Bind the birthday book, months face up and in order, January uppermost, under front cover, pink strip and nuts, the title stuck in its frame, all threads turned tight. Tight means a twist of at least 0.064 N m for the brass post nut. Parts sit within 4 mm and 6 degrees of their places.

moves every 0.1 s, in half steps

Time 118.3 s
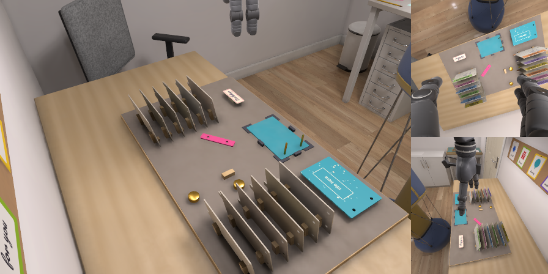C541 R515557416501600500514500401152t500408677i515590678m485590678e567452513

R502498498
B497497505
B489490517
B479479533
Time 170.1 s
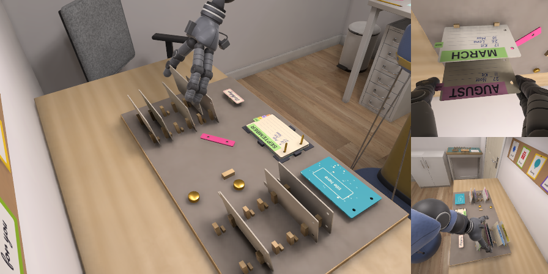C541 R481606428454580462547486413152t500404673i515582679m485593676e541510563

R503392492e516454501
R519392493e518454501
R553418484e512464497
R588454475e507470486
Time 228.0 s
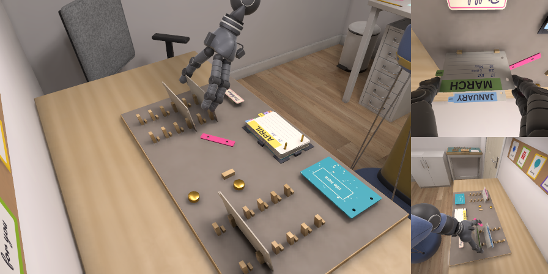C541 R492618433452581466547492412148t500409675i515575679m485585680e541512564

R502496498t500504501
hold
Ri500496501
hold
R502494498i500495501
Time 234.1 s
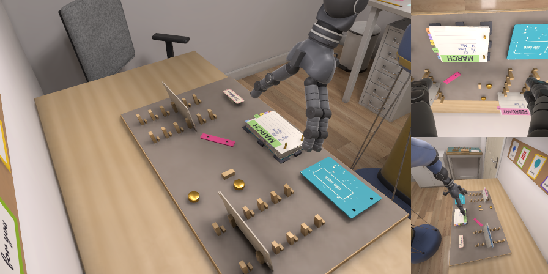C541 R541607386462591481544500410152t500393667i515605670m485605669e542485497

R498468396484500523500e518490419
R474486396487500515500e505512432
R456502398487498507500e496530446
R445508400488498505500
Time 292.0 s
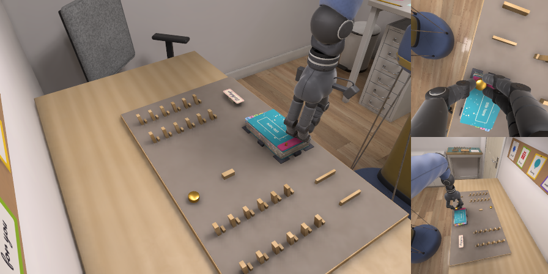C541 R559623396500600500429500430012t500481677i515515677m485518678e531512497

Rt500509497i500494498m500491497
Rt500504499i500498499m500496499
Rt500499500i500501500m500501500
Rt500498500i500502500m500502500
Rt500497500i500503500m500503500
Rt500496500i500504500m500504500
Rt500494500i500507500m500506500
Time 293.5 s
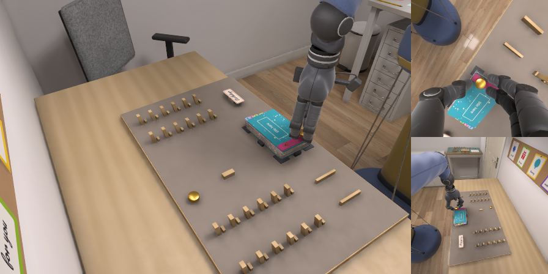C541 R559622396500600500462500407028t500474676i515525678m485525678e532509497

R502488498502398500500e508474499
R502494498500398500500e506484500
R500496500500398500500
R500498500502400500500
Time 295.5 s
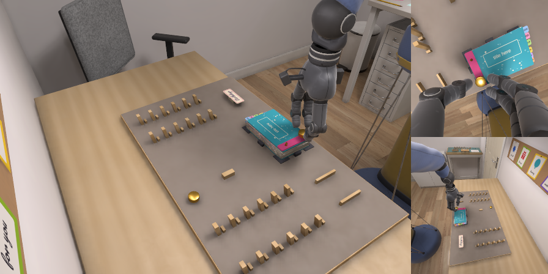C541 R559621396499600500485500599028t500474676i515525678m485525678e542486492

R504498500502400500500
R504500500500400500500e513480493
R504502500500398500500
R504504500500398500500
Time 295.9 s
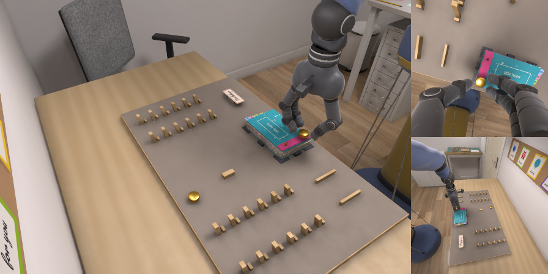C541 R559621396500600500423500564028t500474676i515525678m485525678e546481490

R502506500500398500500e511484489
R502506502502400502500
R504506500502398502500
R504504500500420500500
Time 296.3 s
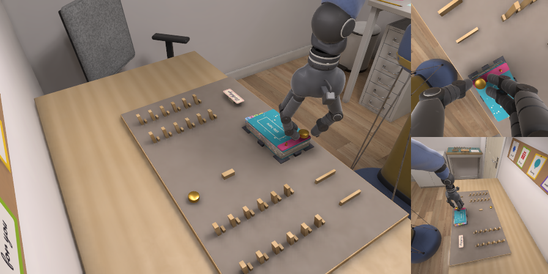C541 R559623396499600500400499495028t500474676i515525678m485525678e549476487

R502500500500460500500
hold
hold
Rt500503500i500497500m500496500
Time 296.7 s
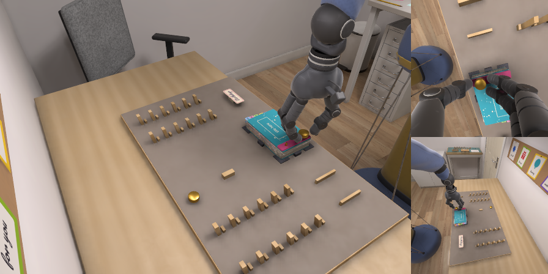C541 R559623396500600500403500478028t500474676i515525678m485525678e549475487

Rt500504500i500496500m500495500
Rm500495500
Rt500504500i500496500m500495500
Rt500504500i500496500m500495500
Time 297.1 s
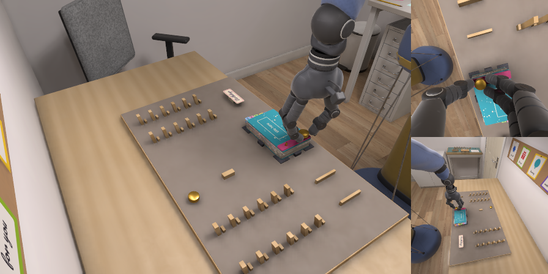C541 R559623396500600500402500478019t500478676i515521678m485519678e549475487

Rt500504501i500496501m500495500
Rt500499501i500496501m500500499
Rt500498500i500495500m500500499
Ri500494499
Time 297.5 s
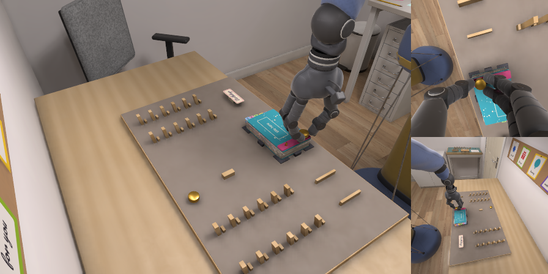C541 R559623396500600500402500478017t500478677i515516679m485519678e549475487

Rt500504499i500498499m500497500
Rt500509498i500496498m500495499
Rt500510497i500495498m500494498
Rt500509497i500493498m500493498
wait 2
R502498498500540500500e492512505
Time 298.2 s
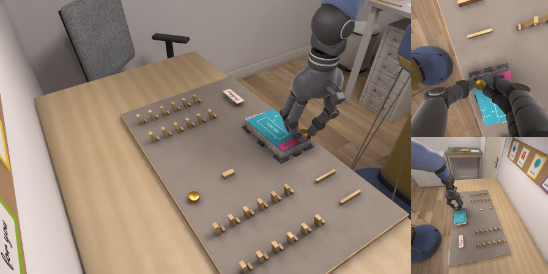C541 R559623396500600500402500480013t500480677i515515678m485517678e549476487

R502498498498582500500
R500498498498600500500t500509497i500494497m500493497e481530511
R500498498500602500500t500510496i500493497m500492497
R500498498500602500500t500512496i500492497m500491497
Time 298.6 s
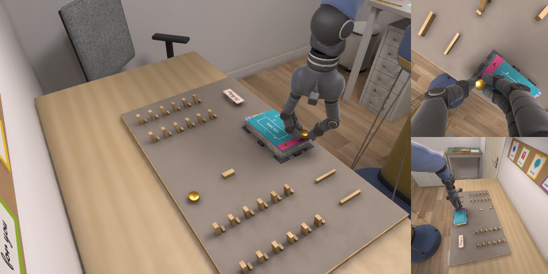C541 R559624396500600500413500549012t500480677i515514678m485517678e546480489

R502498498500602500500t500512495i500493497m500491497e479530512
R500496498498602500500
R500498498498602500500e485524509
R500498500500600500500
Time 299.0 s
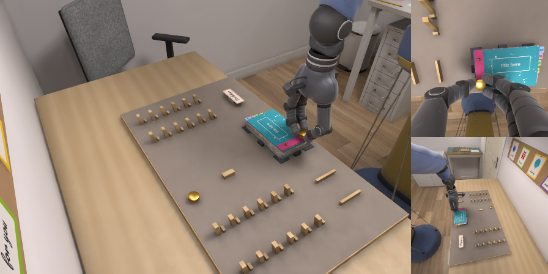C541 R558624395500600500469500595012t500481676i515514677m485517678e542486491

R500496500500600500500
R500498500500602500500
R500498500498602500500e485528511
R502498502500602500500
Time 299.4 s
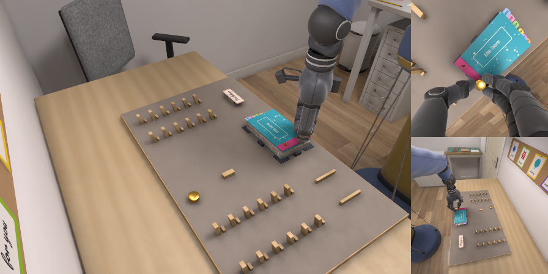C541 R558624396500600500540500592012t500481676i515514677m485517678e539491493

R502496502500602500500
R502498502500602500500e487526509
R502498502498602500500
R502498502500600502500
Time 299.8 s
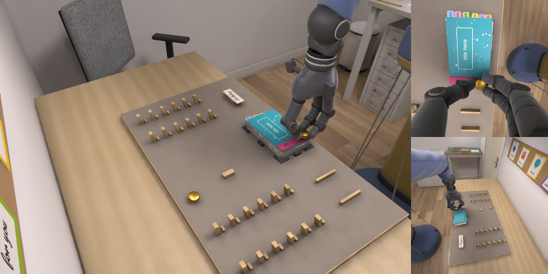C541 R558624396500600500591500541012t500481676i515514677m485517678e537496495

R502496502500600500500e490524505
R502498502500602500500
R504498502500602500500
R504498502500602500500e490526505
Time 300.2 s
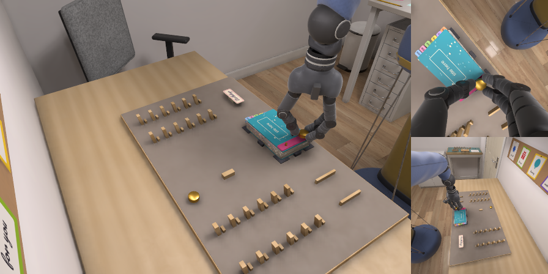C541 R558624397500600500595500470012t500481676i515514677m485517678e535501496

R504498502500602500500
R504498500500602500500e492520505
R504498500500602500500t500511496m500490496
R504496500500602502500
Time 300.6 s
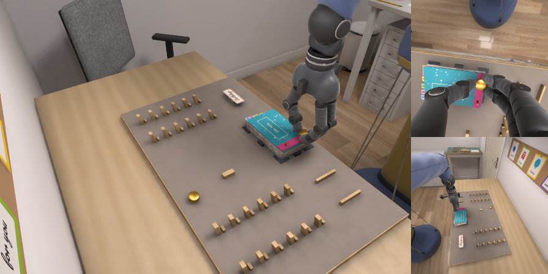C541 R558624397500600500550500413012t500481676i515515677m485517678e533505497

R504498500500602502500e492522505
R504498500500602500500
R504496500500600500500e494518504
R504498498500600500500
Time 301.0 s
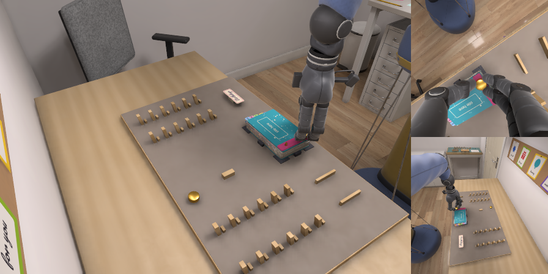C541 R559623397500600500480500402012t500482676i515515678m485518678e532510497

R504498498500602500500e494518502
R502498498498600500500
R502496500500568500500
R502498500500530500500
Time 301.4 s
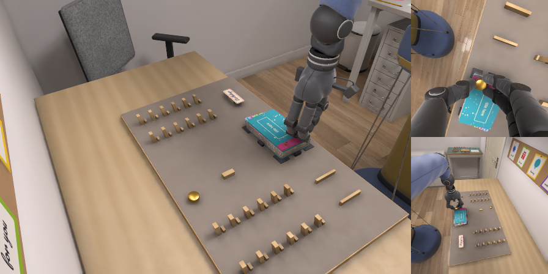C541 R559623396500600500431500428012t500481676i515515677m485517678e531513497

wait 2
Rt500509497i500494498m500491497
Rt500504499i500497500m500496499
Rt500499500i500501500m500501500
Rt500498500i500502500m500502500
Rt500497500i500503500m500503500
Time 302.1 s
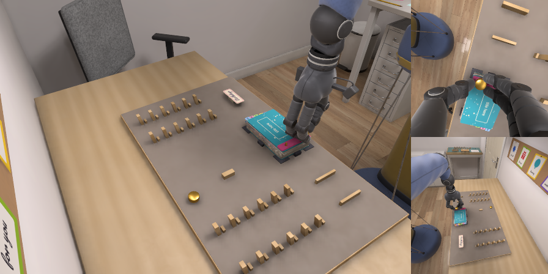C541 R559624396500600500428500430016t500479677i515517678m485519678e531513497

Rt500496500i500504500m500504500
Rt500495500i500507500m500505500
Rt500497500i500508500
Ri500506500
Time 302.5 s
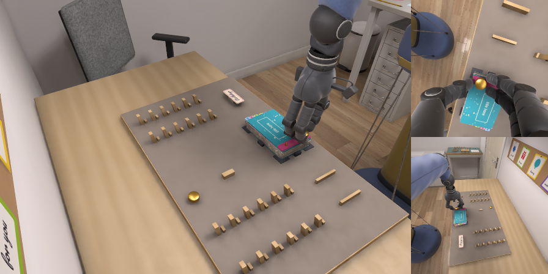C541 R559624397500600500429500430027t500475677i515524678m485524678e531513498

Ri500502500
R504496498500498500500
R502492498500468500500i500499500e502492502
R502486500500430502500e506480500
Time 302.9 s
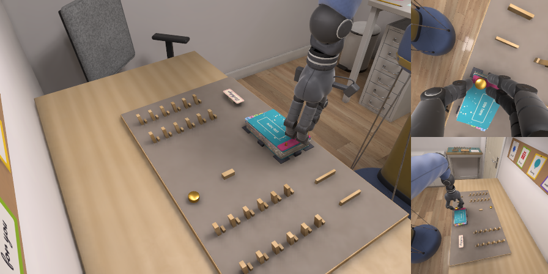C541 R559623396500600500440500420028t500475677i515525678m485525678e531512497

R500484500502408502500e508474499
R502486500502402500500e506480502
R502490498502400500500e506480502
R500492498500398500500e506482500
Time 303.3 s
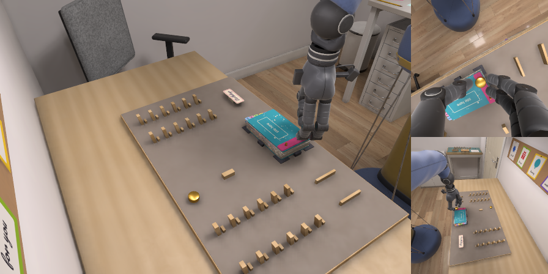C541 R559621396500600500507500400028t500475677i515525678m485525678e533507497

R500494498500398500500e506484500
R502498500502398500500
R502498498502398500500
R502496498500398500500e506482498
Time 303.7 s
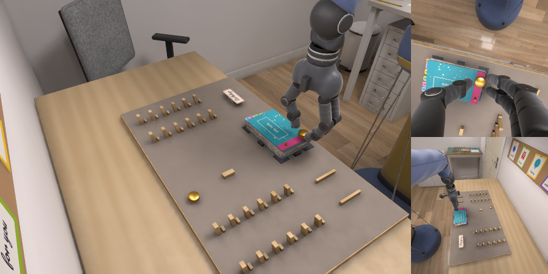C541 R558621396500600500572500431028t500475677i515525678m485525678e534503497

R502496498500398500500
R502496498500398502500
R502498498500398502500e508482497
R502498498502398502500
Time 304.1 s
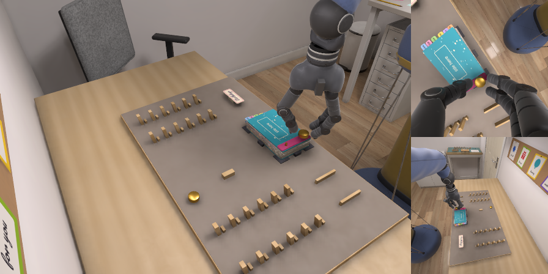C541 R558621396500600500600500498028t500475677i515525678m485525678e536499496

R502496498502400500500
R502498498502400500500e508482497
R502498498500398500500
R506496498500398500500e510478497
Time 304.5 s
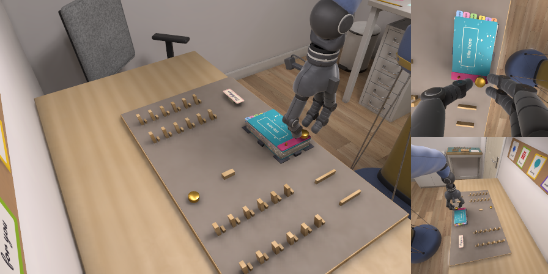C541 R558621396500600500576500565028t500475677i515525678m485525678e538494495

R506496498500398500500
R504496498500398502500
R502498498500398502500e511480493
R504498498502398500500
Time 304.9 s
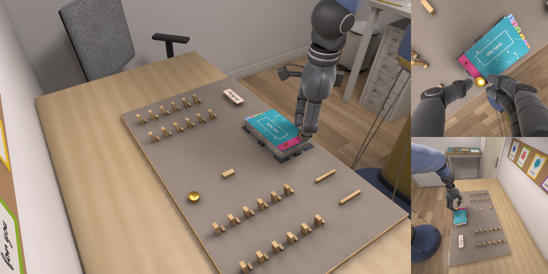C541 R558621396500600500512500599028t500475677i515525678m485525678e540489493

R504498500502400500500
R504498498500400500500e512480495
R504498500500398500500
R504498500500398500500
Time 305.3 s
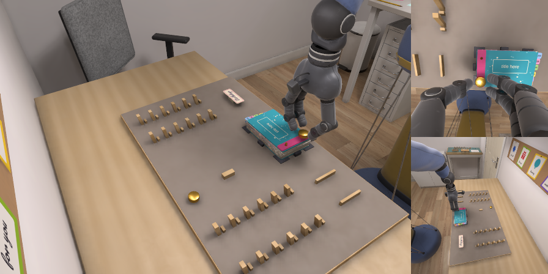C541 R559621396500600500443500582028t500475677i515525678m485525678e543484492

R504502502502398500500e511480491
R504506500502398502500
R504506500500398502500
R502506500500398500500e513484491
